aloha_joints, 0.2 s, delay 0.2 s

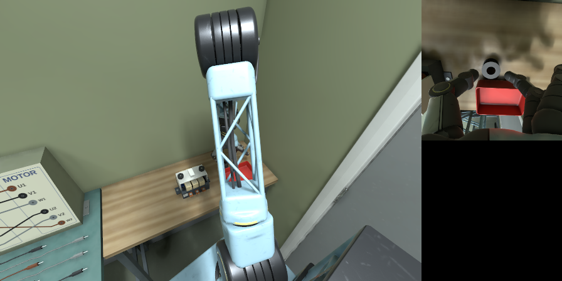R joints 20 28 -17 121 15 33 53, 513 -315 914, 1 -1 -100, -19 -98 1, 56, tips 0 -41 176, 30 125 157, 0 38 178, -30 125 157. Torso joints 489. Camera 8 153 1648, 61 -44 -66, -59 -81 0
[0.350, 0.485, -0.305, 2.103, 0.253, 0.577, 0.931, 0.37, 0.000, -0.041, 0.176, 0.030, 0.125, 0.157, 0.000, 0.038, 0.178, -0.030, 0.125, 0.157, 0.489]

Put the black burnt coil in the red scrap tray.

[0.365, 0.525, -0.285, 2.110, 0.275, 0.531, 0.913, 0.37, 0.000, -0.041, 0.176, 0.030, 0.125, 0.156, 0.000, 0.038, 0.178, -0.030, 0.125, 0.157, 0.489]
